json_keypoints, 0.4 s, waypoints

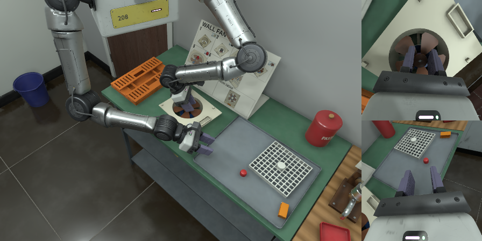R 497 87 145, 54 75 -37, 81 -58 0, 38. L 243 131 90, 31 40 -86, 79 -61 0, 32. Base. Camera 953 -229 958, -58 26 -77, 40 92 0
{"right": {"points": [432.5, -3.2, 190.0, 473.6, 104.2, 145.0, 520.9, 70.4, 145.1]}, "left": {"points": [205.1, 83.0, 193.1, 263.1, 115.2, 89.7, 221.9, 146.9, 89.5]}, "base": [0.0, 0.0, 0.000]}

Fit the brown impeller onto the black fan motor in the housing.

{"left": {"points": [205.0, 83.1, 186.3, 261.8, 116.2, 83.0, 223.1, 146.0, 82.8]}}
